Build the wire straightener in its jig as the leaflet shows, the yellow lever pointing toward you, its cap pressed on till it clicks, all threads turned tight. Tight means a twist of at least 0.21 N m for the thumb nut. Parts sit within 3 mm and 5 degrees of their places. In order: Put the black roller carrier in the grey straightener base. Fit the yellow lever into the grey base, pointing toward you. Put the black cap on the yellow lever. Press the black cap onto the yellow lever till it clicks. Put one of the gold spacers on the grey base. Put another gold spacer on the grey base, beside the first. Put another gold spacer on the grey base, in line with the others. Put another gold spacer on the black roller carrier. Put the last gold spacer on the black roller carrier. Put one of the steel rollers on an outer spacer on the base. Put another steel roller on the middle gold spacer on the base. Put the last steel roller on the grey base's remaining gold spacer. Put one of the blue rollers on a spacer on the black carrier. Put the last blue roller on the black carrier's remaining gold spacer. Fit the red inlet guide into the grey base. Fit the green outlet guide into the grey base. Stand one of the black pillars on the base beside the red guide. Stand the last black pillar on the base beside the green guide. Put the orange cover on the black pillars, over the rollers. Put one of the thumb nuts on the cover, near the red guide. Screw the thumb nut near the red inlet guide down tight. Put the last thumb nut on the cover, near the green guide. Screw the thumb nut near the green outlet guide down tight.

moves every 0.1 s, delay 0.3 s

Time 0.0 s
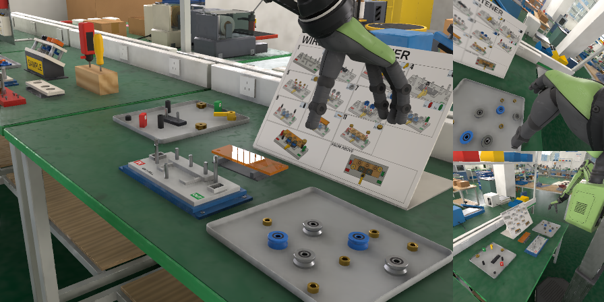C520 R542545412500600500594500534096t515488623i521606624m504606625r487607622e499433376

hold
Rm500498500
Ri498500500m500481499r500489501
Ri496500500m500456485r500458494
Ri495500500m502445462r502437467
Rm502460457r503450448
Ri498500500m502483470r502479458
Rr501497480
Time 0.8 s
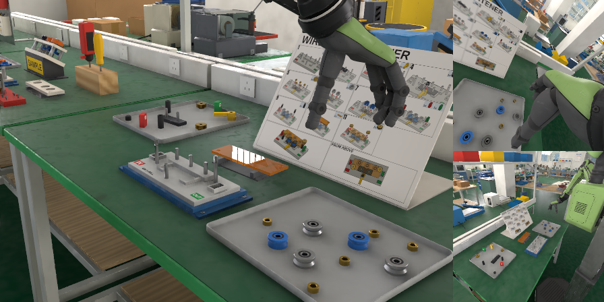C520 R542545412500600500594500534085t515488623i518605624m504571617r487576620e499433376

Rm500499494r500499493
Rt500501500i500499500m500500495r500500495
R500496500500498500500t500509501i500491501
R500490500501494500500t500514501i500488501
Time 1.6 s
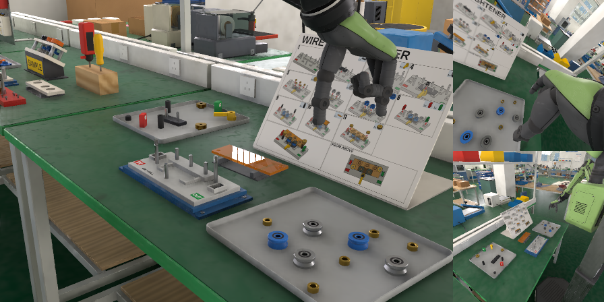C520 R543543413500600501592500540055t515499624i515595625m506543574r490540566e497432374

R526481476500484500500t500498500i500503500m500500501r500500501
R524480473500484501500t500497500
R519480470500484502500
R514480466500484502500
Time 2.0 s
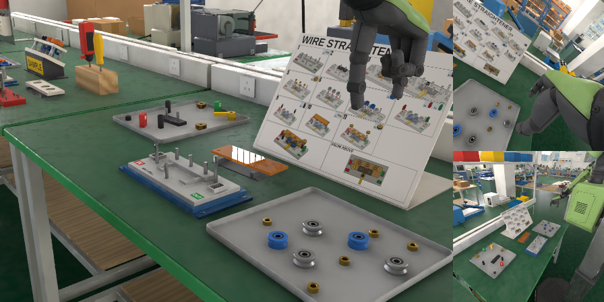C520 R550535405501600503581497559037t515510625i515582626m506543574r490540565e491433363

R508481467501484502500
R501482470502485502500
R498485472502486501500
R499489473500488499500
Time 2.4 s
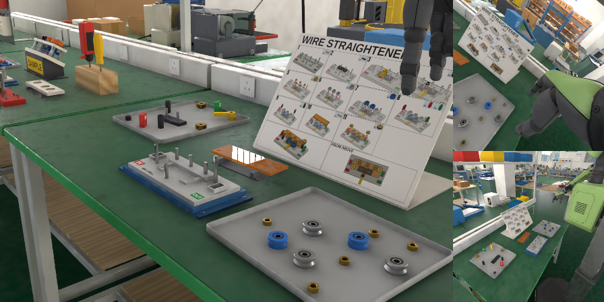C520 R557526391498600503565499576045t515505625i515588626m506543575r490540566e488434359

R500498481498492498500
R500507493497496498500
R499509500497498499500
R500505502
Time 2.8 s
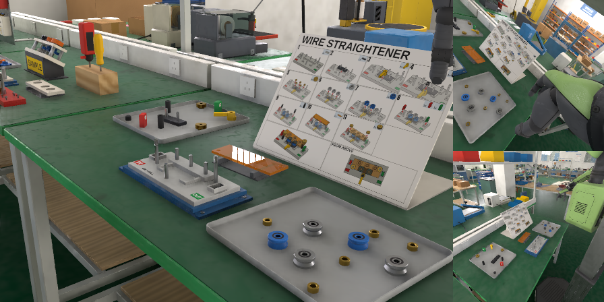C520 R557520380498600504550497587045t515505625i515588626m506543575r490540566e486437356

hold
hold
hold
B499500503
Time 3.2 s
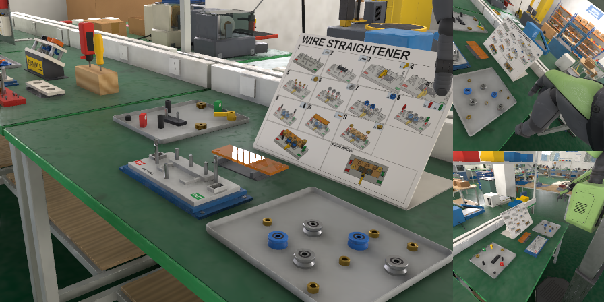C520 R557523379499600501547499588045t515505625i515588626m506543575r490540566e487438356

B495500512
B489500525
B484499539
R498499501 B479499550
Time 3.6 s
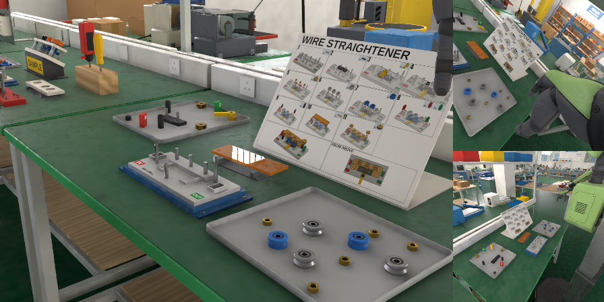C520 R557523379499600501547499588045t515505625i515588626m506543575r490540566e487438356

R499499502 B475499559
B471498566
R499499501 B469498574
B467498578
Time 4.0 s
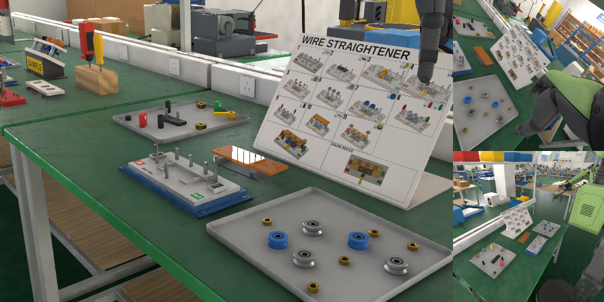C520 R557523396499600501536499593045t515505625i515588626m506543575r490540566e490438364

B466498579
B466497580
B467498577
B469498572
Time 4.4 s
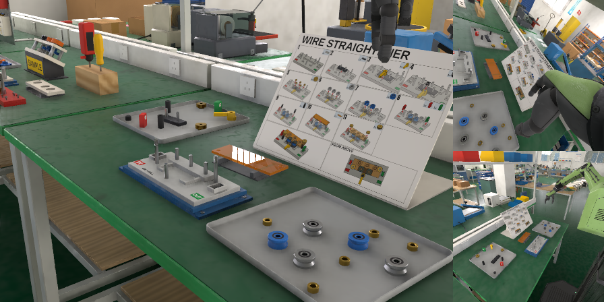C520 R552523426499600501515499599045t515505625i515588626m506543575r490540566e494438379

B472498565
B475498559
B479499547
R501500500 B484499535
